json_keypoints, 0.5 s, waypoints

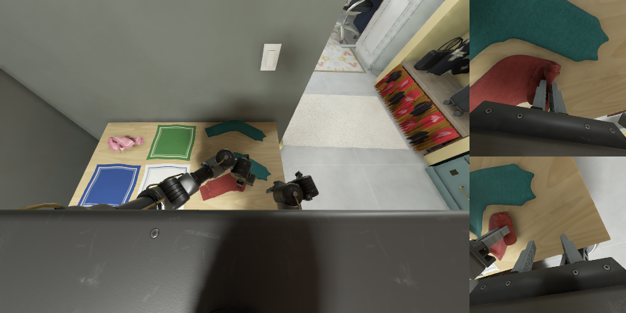R 310 -186 862, 13 32 -94, -34 -87 -35, 50. L 386 -53 822, 8 -13 -99, -44 -89 8, 9. Base. Head 0 62. Camera 115 2 1611, 47 0 -88, 0 -100 0
{"right": {"points": [294.1, -225.1, 974.8, 321.6, -155.8, 874.5, 297.9, -217.0, 850.1]}, "left": {"points": [376.5, -37.1, 941.0, 380.0, -65.4, 823.6, 392.7, -39.9, 821.3]}, "base": [0.0, 0.0, 0.000], "head": [0.001, 1.081]}

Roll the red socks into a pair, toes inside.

{"right": {"points": [294.1, -226.0, 974.6, 321.6, -156.7, 874.3, 297.9, -217.8, 849.9]}, "left": {"points": [390.8, 6.5, 947.6, 386.4, -43.7, 837.8, 394.2, -19.3, 829.7]}, "base": [0.1, 0.0, 0.000]}
